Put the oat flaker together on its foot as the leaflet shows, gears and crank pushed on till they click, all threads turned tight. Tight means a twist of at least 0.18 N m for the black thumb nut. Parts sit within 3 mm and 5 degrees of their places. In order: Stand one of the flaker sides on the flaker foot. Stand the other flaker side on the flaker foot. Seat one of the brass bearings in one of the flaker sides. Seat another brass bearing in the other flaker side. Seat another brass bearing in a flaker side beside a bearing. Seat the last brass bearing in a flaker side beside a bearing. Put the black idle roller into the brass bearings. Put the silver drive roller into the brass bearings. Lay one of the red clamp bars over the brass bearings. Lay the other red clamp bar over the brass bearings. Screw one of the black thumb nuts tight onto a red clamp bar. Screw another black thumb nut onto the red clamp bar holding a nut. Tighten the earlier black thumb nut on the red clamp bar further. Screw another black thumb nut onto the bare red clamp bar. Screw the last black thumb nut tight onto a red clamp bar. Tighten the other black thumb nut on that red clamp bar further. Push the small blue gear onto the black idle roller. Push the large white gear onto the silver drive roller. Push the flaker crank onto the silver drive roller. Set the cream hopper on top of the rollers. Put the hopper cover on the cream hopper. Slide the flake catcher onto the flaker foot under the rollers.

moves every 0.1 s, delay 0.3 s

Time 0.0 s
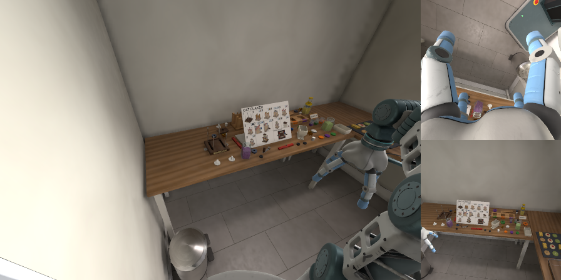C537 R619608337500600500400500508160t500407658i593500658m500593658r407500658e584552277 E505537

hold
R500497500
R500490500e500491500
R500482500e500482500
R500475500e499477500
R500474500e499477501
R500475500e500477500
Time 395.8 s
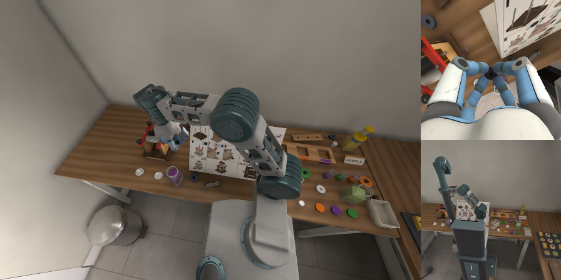C555 R459641348514599506518503402019t500481656i519500656m500519656r481500656e514561312 E510555

R466508505501489498500
R480509504501494499500
R492509503501497500500e492501500
R499505502t500506498i489501495m500488494r512501494
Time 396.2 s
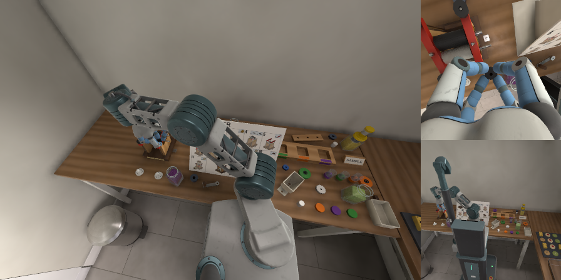C555 R438642351516598508540501408019t500481656i519500656m500519656r481500656e490567312 E510555

R500501500i487501494m500487494r513501494
Ri488501494m500488494r512501494
Ri488501494r512501494
Ri488501494
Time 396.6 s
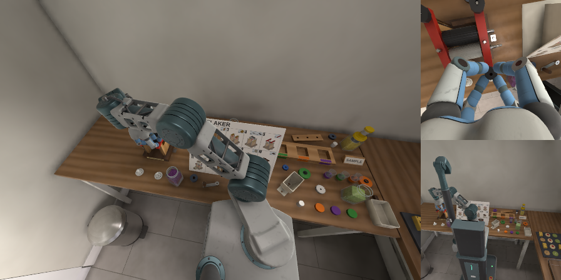C555 R434645352516598509544501410020t500481656i520500656m500519656r481500656e482569311 E510555

hold
R501500500500501500500
R502501501501503500500
R502502501502503500500
R501502500
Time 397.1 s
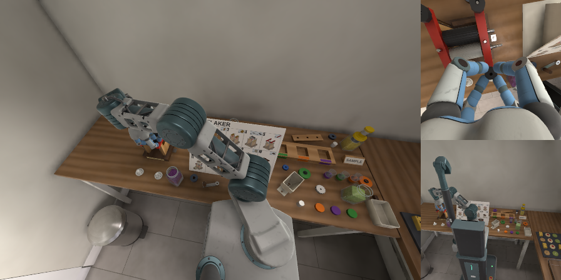C555 R434645352516598510544502410020t500480656i520500656m500519656r481500656e483568311 E510555

hold
R500501500
hold
hold
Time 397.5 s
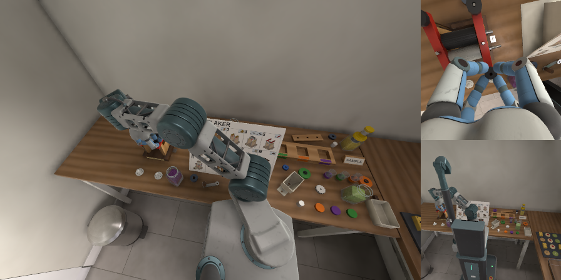C555 R435646352516598511541503409020t500480656i520500656m500519656r481500656e483568311 E510555

hold
R500500500
R500501500
R500503500
R500504500
R500504500
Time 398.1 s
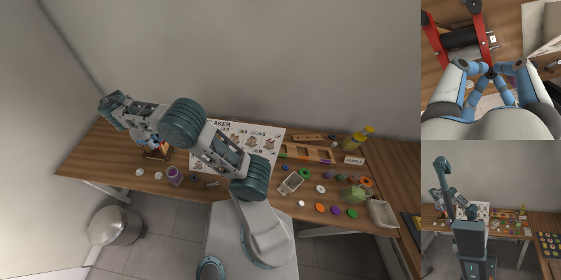C555 R434647352516598511541503409020t500480656i520500656m500519656r481500656e483569311 E510555

R500503500
hold
hold
hold
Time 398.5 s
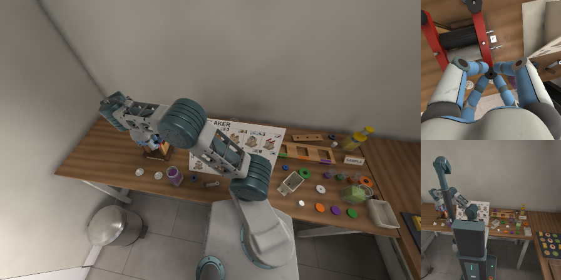C555 R434648352516598511541503409020t500480656i520500656m500519656r481500656e483569312 E510555

R500502500
R500504500
hold
hold
hold
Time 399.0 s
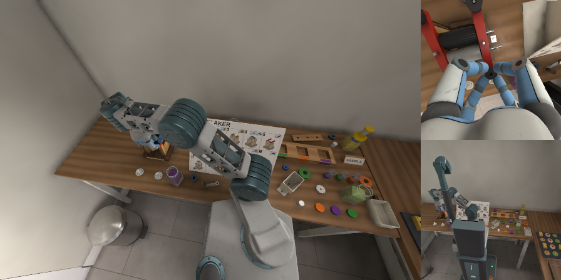C555 R434649352516598511541503409020t500480656i520500656m500519656r481500656e483569312 E510555

Rt500504498i494500497m500494497r506500497
Rt500500499i501500500m500499500r501500500
Rt500498500i502500500m500502500r498500500
Rt500498500i502500500m500502500r498500500
hold
Rt500499500
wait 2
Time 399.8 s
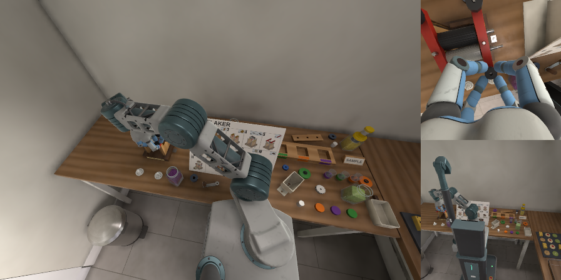C555 R434650352516598511541503409025t500478656i522500657m500522657r479500656e483570312 E510555

R501501500498500503500t500497500i503500500m500503500r497500500
R501501501496500505500
R503501502495500508500i503500500m500503500
R502502501494500510500t500498500i503500500m500503500r497500500
R502502500494500509500t500498501r497500501
R502501500495500507500t500498501i502500501m500502501r497500501
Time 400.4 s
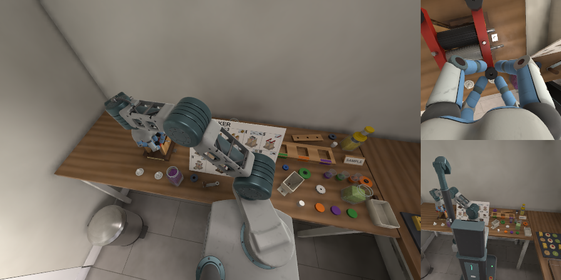C555 R434650352513599508541502409029t500476656i524500657m500524657r477500656e487570314 E510555

R500500499497500504500m500502501
hold
Rt500499500
hold
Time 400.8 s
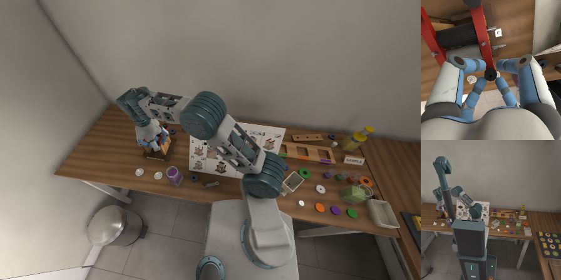C555 R435651352502600501541501409034t500473657i527500657m500527657r474500657e496569319 E510555

Rt500501500i498500500m500498500r501500500
R500500500500497500500t500501500i499500500m500499500r500500501
R500500500500491500500
R500500500500474500500
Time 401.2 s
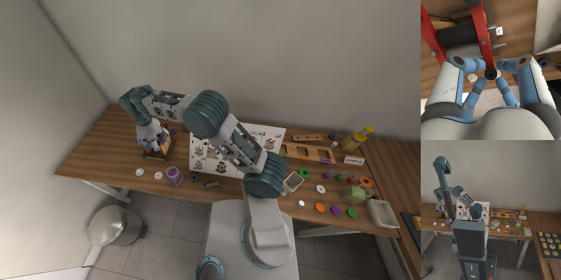C555 R435651352500600500541500409037t500472657i528500658m500528658r473500657e497569320 E510555

R500500500500460500500
R500500500500470500500
R500500500500488500500r500500499
hold
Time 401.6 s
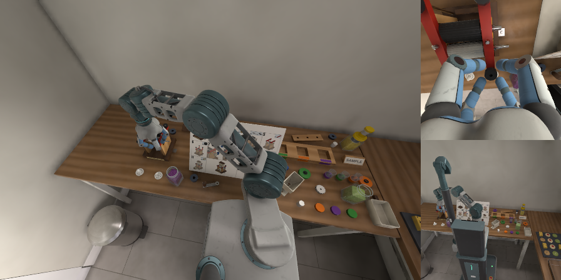C555 R435651352500600500556500417035t500473657i527500658m500527658r473500658e497569320 E510555

hold
R501500500t500504500i495500500m500495500r505500500
R501500500500501500500r504500500
R500500500500503500500t500505500i495500500m500495500r504500500
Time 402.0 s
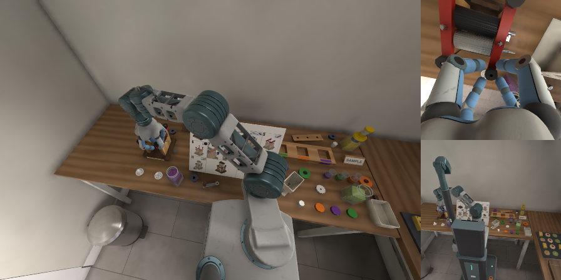C555 R435651352500600500577500436035t500473657i527500658m500527658r473500657e497569320 E510555

R500500500500509500500t500505500i495500500m500495500r505500500
R500500499500526500500t500504500
R500500499500543500500t500501500i498500499m500498499r501500500
R500500499500551500500t500504497i493500496m500493496r505500497
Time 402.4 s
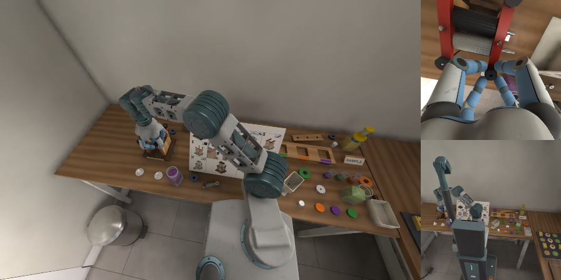C555 R435651352500600500574500433025t500478657i522500658m500522658r477500657e497569320 E510555

R500500500500552500500t500507495i487500493m500488493r510500494
R500500500500553501500t500509495i484500492m500486493r513500493
R500499500500553501500i486500493e501500501
R500499500500553500500r511500495
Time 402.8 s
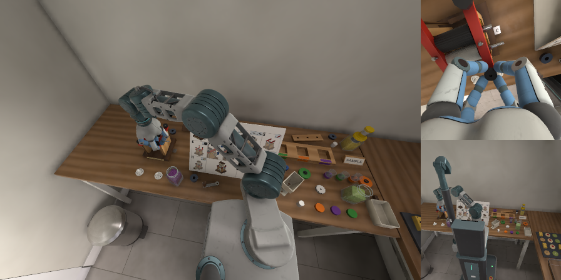C555 R435651352500600500522500402021t500479657i520500657m500520657r480500657e497568319 E510555

R500499500500553500500
R500499499500553500500
R501499499500553500500
R501499499499552500500
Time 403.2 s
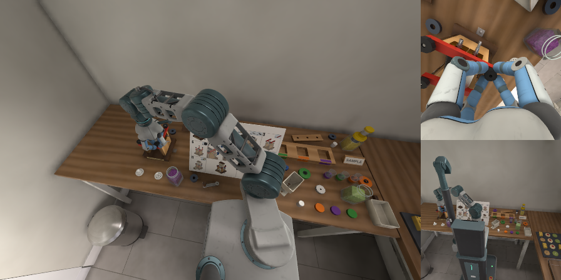C555 R435651352500600500447500415020t500480656i519500657m500519656r481500656e497568319 E510555

R501499499499552500500
R501499499500553500500
R501499499500553500500
R501499499500553500500
